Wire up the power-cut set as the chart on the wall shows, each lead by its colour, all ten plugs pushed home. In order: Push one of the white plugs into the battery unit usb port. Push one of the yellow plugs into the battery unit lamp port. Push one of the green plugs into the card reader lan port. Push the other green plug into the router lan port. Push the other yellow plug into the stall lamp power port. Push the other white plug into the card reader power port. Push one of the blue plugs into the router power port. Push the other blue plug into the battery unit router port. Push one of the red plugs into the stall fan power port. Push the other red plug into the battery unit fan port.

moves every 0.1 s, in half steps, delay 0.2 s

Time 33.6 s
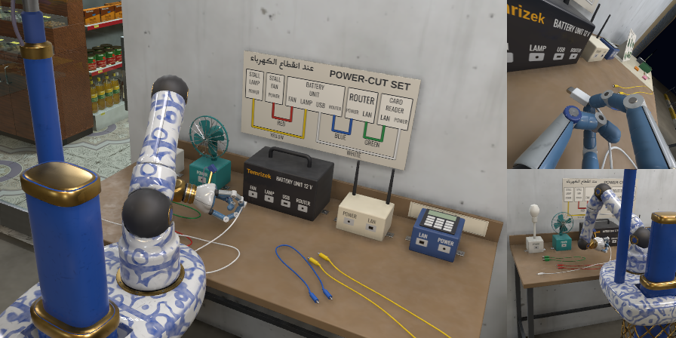C526 R509709604598521500501495400014t500528601i508501634m491501634e458620583

R585526544495508489500
R560534551
R537534548499498498500
R524528539
R512518526
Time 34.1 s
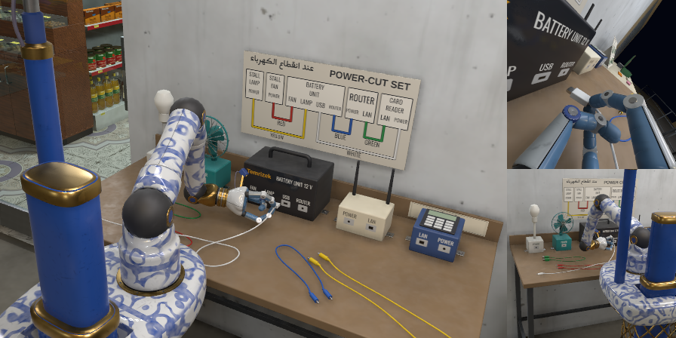C526 R532716615599510488489490401014t500528601i508501634m491501634e467636589

hold
hold
hold
R503502508503502501500
R504504514506504501500
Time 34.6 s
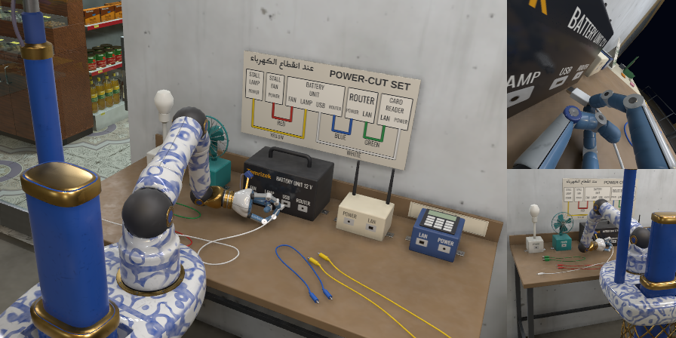C526 R533718619599510489490490401014t500528601i508501634m491501634e467639590

R506504516507506503500
R504504514507504503500
hold
R501502504
Rt500500502
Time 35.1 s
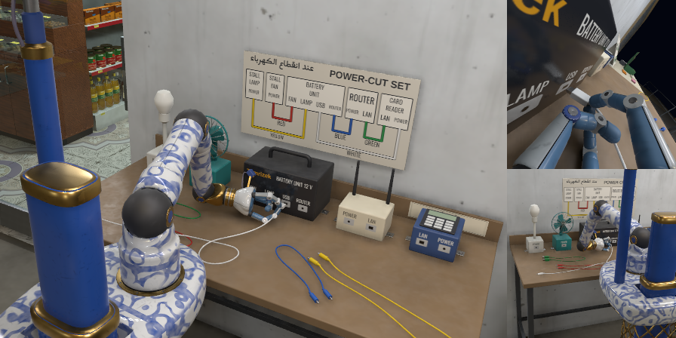C526 R534719622598512486486494401014t500528601i508501635m492501634e468641590

Rt500500499
hold
R498502501501502497500
R499502503501504497500
R502502506501502497500
R503502508
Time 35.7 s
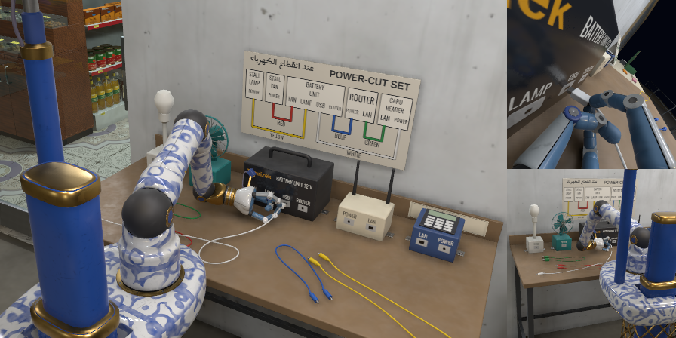C526 R534719622598512485485494401014t500528600i508501635m492502635e468642590

R503502508
R502502506
R503502508
R504502509
hold
